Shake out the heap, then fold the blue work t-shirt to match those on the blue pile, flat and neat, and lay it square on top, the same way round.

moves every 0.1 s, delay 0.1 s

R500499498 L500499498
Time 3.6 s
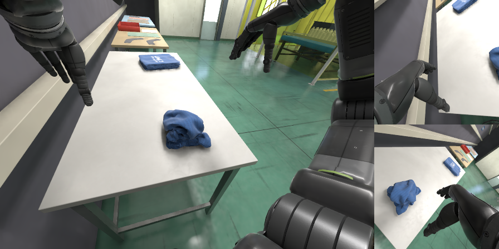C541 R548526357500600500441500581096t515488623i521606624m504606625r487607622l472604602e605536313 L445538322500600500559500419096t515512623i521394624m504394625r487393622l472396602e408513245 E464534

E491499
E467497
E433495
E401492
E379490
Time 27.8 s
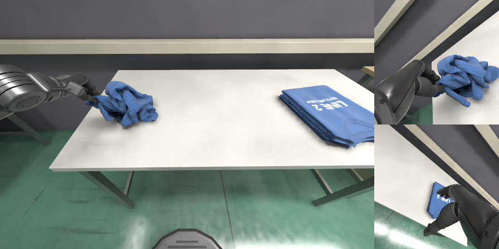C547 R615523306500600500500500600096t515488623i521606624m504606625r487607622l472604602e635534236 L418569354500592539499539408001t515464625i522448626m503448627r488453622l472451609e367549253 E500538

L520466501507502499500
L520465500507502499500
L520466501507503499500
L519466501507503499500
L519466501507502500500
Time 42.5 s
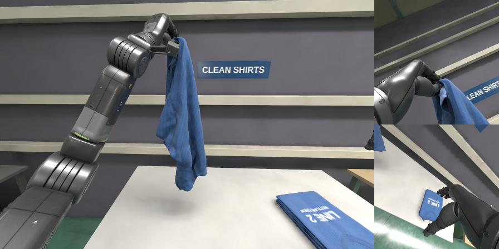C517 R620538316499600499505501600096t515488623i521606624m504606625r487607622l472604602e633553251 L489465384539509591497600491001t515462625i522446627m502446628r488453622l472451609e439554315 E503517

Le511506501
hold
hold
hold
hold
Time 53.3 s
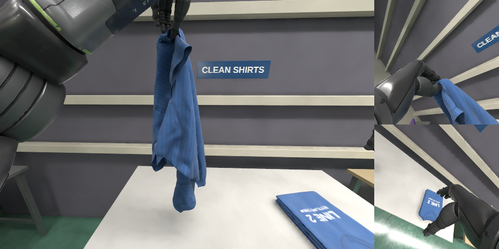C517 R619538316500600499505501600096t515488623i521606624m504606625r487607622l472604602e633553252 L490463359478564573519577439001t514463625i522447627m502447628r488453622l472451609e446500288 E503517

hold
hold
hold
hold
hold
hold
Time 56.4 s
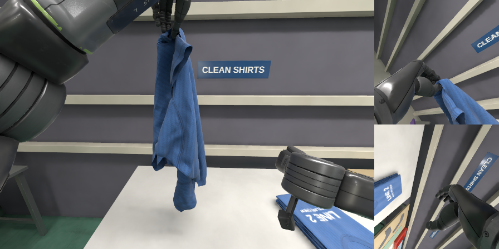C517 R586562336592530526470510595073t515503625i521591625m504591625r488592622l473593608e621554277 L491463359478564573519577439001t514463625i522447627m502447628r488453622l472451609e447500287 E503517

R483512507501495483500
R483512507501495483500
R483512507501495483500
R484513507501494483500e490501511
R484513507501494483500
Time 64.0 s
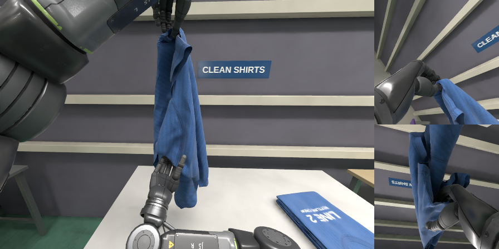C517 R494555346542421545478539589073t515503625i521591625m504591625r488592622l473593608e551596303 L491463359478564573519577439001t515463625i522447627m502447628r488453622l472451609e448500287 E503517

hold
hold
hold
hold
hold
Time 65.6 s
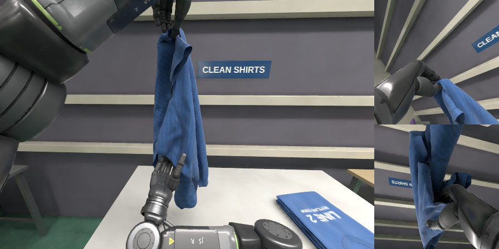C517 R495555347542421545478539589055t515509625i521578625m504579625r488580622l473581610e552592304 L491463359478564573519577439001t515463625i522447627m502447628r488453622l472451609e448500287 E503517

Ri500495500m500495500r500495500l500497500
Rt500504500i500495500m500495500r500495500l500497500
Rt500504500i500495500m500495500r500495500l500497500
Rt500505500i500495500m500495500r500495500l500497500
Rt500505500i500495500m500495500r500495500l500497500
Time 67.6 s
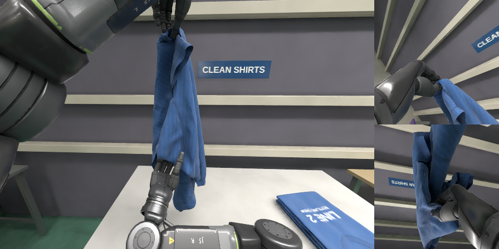C517 R495554347542421545478539589000t515537626i521550626m504549626r488547622l472553610e552592304 L491463359478564573519577439001t515463625i522447627m502447628r488453622l472451609e448500287 E503517

Rt504532484i498482492m501491495
Rt507545472i496474486m501486492
hold
Rt507544474
Rm500487493
hold
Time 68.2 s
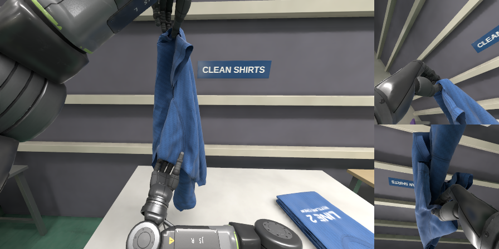C517 R495554347542421545478539589000t515539625i522549625m505548625r488547622l472549609e552592304 L491463359478564573519577439001t515463625i522447627m502447628r488453622l472451609e448500287 E503517

hold
hold
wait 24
R507493498501497507500 L499500498
R514487497501494514500 L498501499500502500500e493498499
R516484497501493516500 L498501500500503500500e490497498
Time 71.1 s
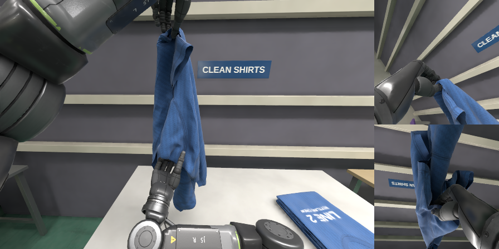C517 R498552347548426547470536588000t515539625i522549625m504548625r488547622l472549609e553592304 L490464359478564574518577438001t515463625i522447627m502447628r488453622l472451609e446499287 E503517

R516484497501493516500 L498501499500503500500e491498498
R516484497501492517500 L498501499e492500500
R516484497501492516500 L498501499500502500500
R517484497501493516500 L498501500500503500500
R517485497501493516500 L498502500500503500500
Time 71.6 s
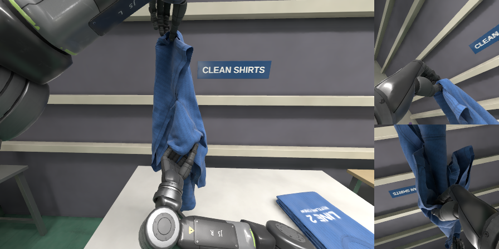C517 R507545346561442554449522583000t515540625i522549625m504548626r488547622l472549609e558593304 L489465360482564575515577438001t515463625i522447627m502447628r488453622l472451609e441500287 E503517

R516484497501492516500 L498502500500503499500
R516484496501492516500 L497501499500503499500
R516484496501493517500 L497501499500502500500
R517484496501493517500 L498501499500502500500
R517484497501493516500 L498501500500503500500
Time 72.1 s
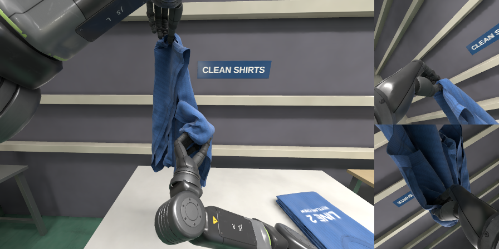C517 R516538345568462562433502574000t515540625i522549625m504548626r488547622l472549609e561595303 L488467361486564575512577437001t515463625i522447627m502447628r488453622l472451609e437501288 E503517

R517484497501493516500 L498501500500503500500
R517484497502492516500e505500499 L498501500500502500500
R517484496502492516500e506499500 L497501499500502500500
R518484496501493516500 L498501499500503500500
R517483497501493516500 L498501499500503500500
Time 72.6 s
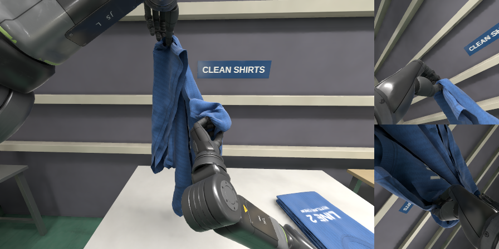C517 R525530345567481572426480564000t515540625i522549625m504548626r488547622l472549609e564595303 L486468362489564576509577436001t515463625i522447627m502447628r488453622l472451609e433503289 E503517

R514480500501492517500e506491503 L497502500499503500500
R512477503501492517500e508483505 L497504501499503500500
R512474505501493516500e511480506 L498505501499503500500
R512475505501493516500e511480505 L498505501499503500500
R513475504501492516500e513480504 L498505500499503500500
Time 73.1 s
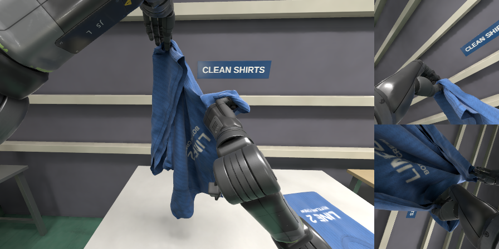C517 R532519347559500580428456553000t515540625i522549625m504548626r488547622l472549609e568587305 L485471363493565575505576435001t515463625i522447627m502447628r488453622l472451609e429505291 E503517

R512474504501492516500e513481504 L498505499499503500500
R512475504501493516500e513483503 L498505500499503500500
R512475504501492517500e513483501 L498505501499503500500
R513475505501492517500e514483500 L498505501499503500500
R513475505502493516500e511486500 L497504501499503500500
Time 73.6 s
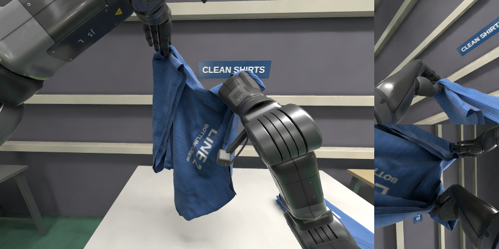C517 R538506351544516588438434542000t515541624i522550625m504548626r488547622l472549609e575576306 L484474364498567574501574433001t515463625i522447627m502447628r488453622l472451609e425508292 E503517

R512475505501493516500e505489501 L497505500499503500500
R512475504501492516500e501491501 L498505500499503500500
R512475504502492516500e503490500 L497505501499503499500
R512475505502492516500e508488499 L497505501499504499500
R513476505501493516500 L498504500499504500500
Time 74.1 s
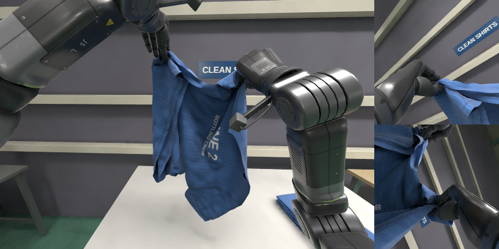C517 R544494355525525594456417533000t515541624i522550625m504548626r488547622l472549609e578570307 L483478365503568573498573432001t515463625i522447627m502447627r488453622l472451609e421511293 E503517

R513476505501493517500 L498505500499503500500
R512476505501492517500 L498505501499503500500
R512475505502492516500e502489500 L497505501499503500500
R512476505501493516500e507488499 L497504500499503500500
R514476504501493516500e501487500 L498505500499503500500
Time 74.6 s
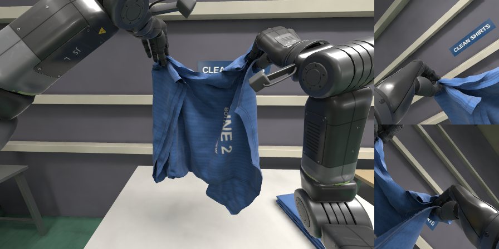C517 R550481358503528596479406528000t515541624i522550625m504549626r488547622l472549609e578564307 L482481366507570571493572431001t515463625i522447627m502447627r488453622l472451609e418513294 E503517

R513477504501493516500e497491501 L498505501499503500500
R511478504502493516500e500491500 L497504501499503500500
R506487503501496510500e503493499 L498503500
Re500498500
hold
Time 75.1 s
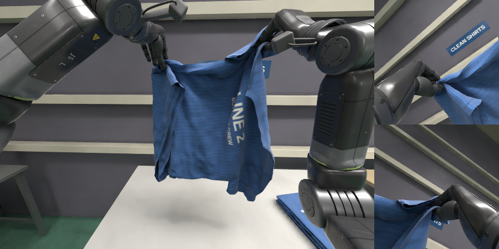C517 R554473361488526596497403526000t514541624i522550625m504549626r488547622l472549609e578560307 L481483367509571570491571430001t516463625i522447627m502447627r488453622l472451609e415515294 E503517

hold
hold
hold
hold
R499498498
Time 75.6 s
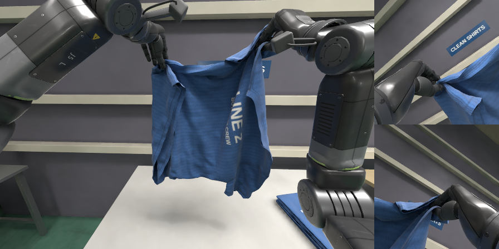C517 R554473361489526596497403525000t514541624i522550625m504549626r488547622l472549609e577560307 L481483367509571570491571430001t516463625i522447627m502447627r488453622l472451609e415515294 E503517

hold
hold
hold
hold
Lt505457476i496527487m503514492r500498500l500498501
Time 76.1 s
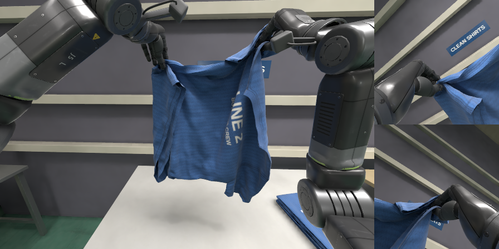C517 R554473361489526596497403526000t514541624i522550625m504549626r488547622l472549609e577559307 L481483367509571570491571430001t516463625i522447627m502447627r488453622l472451609e415515294 E503517

Lt502480491i498506497m501497498r498484503l496488503
Lt499515500i499478501m499476500r498466502l496470502
Lt499535499i499466499m498465499r500465500l500465499
Lt500540499i499469498m500472498r501478498l503474497
Lt500523499i500481498m500484498r502489498l502486497
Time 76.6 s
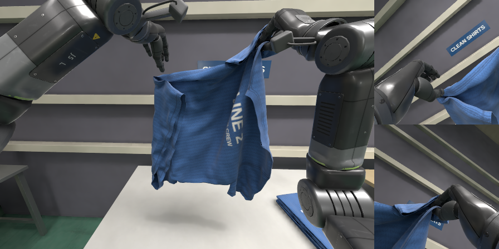C517 R554473361489526596497403526000t514541624i522550625m504549626r488547622l472549609e577559307 L481483367509571570491571430061t515491625i521416626m504415626r487416623l470414610e415515294 E503517

Lt500506499i500493499r501493498l502493498
Lt501499500m500498500
Lt500499500
hold
hold
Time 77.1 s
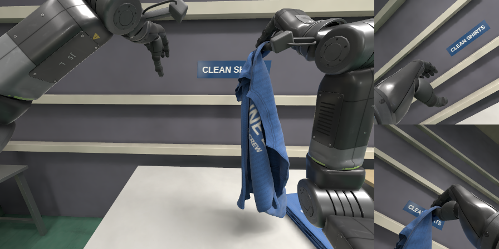C517 R554473361489526596497403526000t514541624i522550625m504549626r488547622l472549609e577560307 L481483367509571570491571430073t515497624i521409625m504409625r488409621l472409608e415515294 E503517

hold
R499498499 L497499497500501499500
R497492501 L482499488499505495500
R495486503 L466499479499509491500
R492482502e503483498 L456499474499511489500
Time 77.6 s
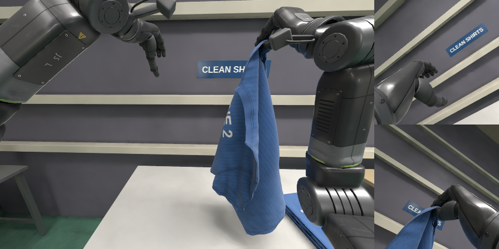C517 R553470362488526596497403526000t514541624i522550625m504549626r488547622l472549609e575557307 L474483363519570569491571430073t515497624i521409625m504409625r488409621l472409608e406519292 E503517

R491482502e509483496 L457501475498512489500
R494486502 L470510482496512489500
R496491502 L485519491494511488500
R497495502 L495524497493510488500
R497496501 L497527498493510488500
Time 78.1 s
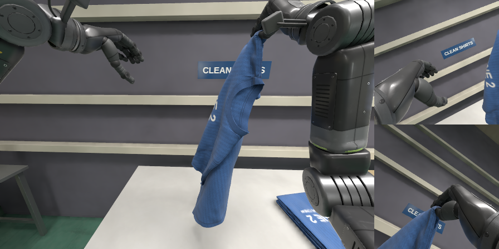C517 R550464364489526596497403526000t514541624i522550625m504549626r488547622l472549609e577550307 L462491355547568556492567427073t515497624i521409625m504409625r488409621l472409608e390534288 E503517

R495495499 L497527498493510489500
R494494498 L496528497493511488500
R494494499e500496499 L495527496493511488500
R494495500e503494498 L495528497493510488500
R495495500e503494498 L497528498493510488500
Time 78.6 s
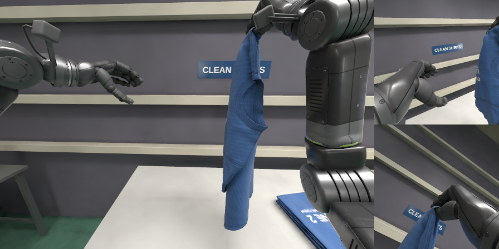C517 R546462365489526596496403526000t514541624i522550625m504549626r488547622l472549609e576547306 L460506354571560537491559420073t515497624i521409625m504409625r488409621l472409608e381549283 E503517

R496495500e503494498 L498529498493511488500
R496495500 L498528499493511488500
R495495499 L497529499493510489500
R494495499 L497529498493510489500
R495495500e502494498 L497529497493510488500
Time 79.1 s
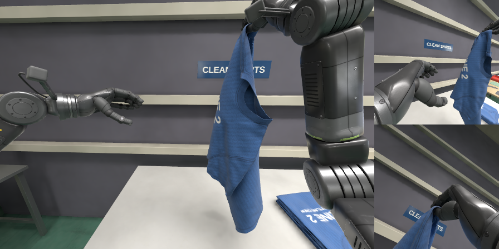C517 R542460366489526596497403526000t514541624i522550625m504549626r488547622l472549609e576544306 L459522352588546514487551415073t515497624i521409625m504409625r488409621l472409608e376563278 E503517

R495495500e505494497 L498528498493510488500
R496494499e501493498 L499528498493511489500
R496495499e498494499 L499529498493511489500
R496496500 L498528498493510489500
R498496499 L499516499496506493500
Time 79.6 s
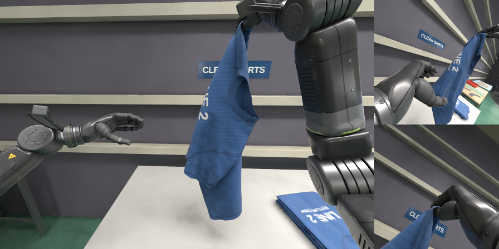C517 R539458367489526596497403526000t514541624i522550625m504549626r488547622l472549609e576541305 L457537351596526491481543412073t515497624i521409625m504409625r488409621l472409608e376577275 E503517

R500497498 L501504499
hold
L502499498500500500500
hold
hold
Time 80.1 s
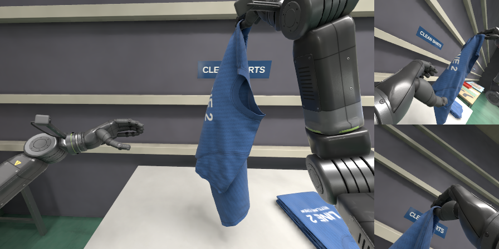C517 R539458366489526596497403525000t514541624i522550625m504549626r488547622l472549609e576541305 L457539351597523490480542412073t515497624i521409625m504409625r488409621l472409608e376579275 E503517

hold
hold
R502499498 L503498498
R503499498
L503499498
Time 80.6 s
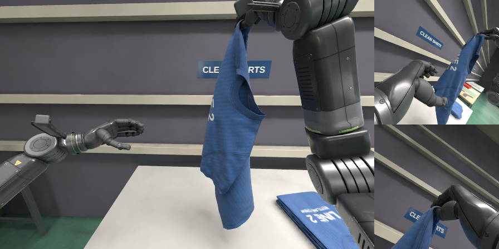C517 R539458367489526596497403526000t514541624i522550625m504549626r488547622l472549609e576541305 L458539351597523490480542412073t515497624i521409625m504409625r488409621l472409608e376578275 E503517

hold
hold
hold
hold
hold
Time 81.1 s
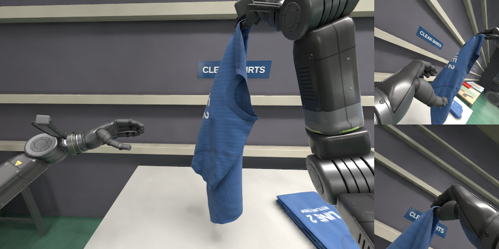C517 R539458367489526596497403526000t514541624i522550625m504549626r488547622l472549609e576541305 L458539351597523490480542412073t515497624i521409625m504409625r488409621l472409608e376579275 E503517

hold
hold
hold
hold
hold
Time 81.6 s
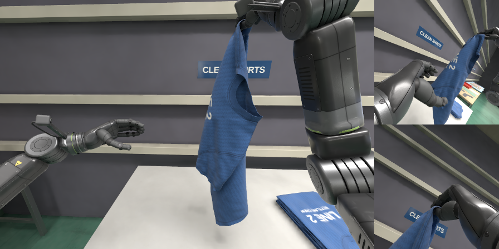C517 R539458367489526596497403526000t514541624i522550625m504549626r488547622l472549609e576541305 L458539351597523490480542412073t515497624i521409625m504409625r488409621l472409608e376579275 E503517

hold
hold
hold
hold
hold
